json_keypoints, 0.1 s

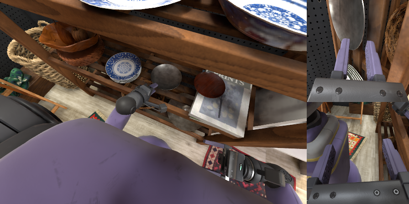R 199 -138 617, -13 99 -7, 98 14 16, 68. L 379 114 559, 82 -19 -54, -53 13 -84, 22. Camera 167 22 967, 34 15 -93, 40 -91 0
{"right": {"points": [214.7, -257.1, 625.1, 155.6, -144.8, 609.8, 241.6, -132.2, 623.8]}, "left": {"points": [280.7, 137.1, 623.7, 367.9, 116.5, 541.0, 390.1, 111.2, 576.6]}}

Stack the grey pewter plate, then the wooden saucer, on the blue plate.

{"right": {"points": [214.9, -257.1, 625.2, 155.8, -144.9, 609.8, 241.8, -132.2, 623.7]}, "left": {"points": [293.1, 135.1, 610.1, 380.2, 114.6, 527.4, 402.4, 109.2, 563.0]}}
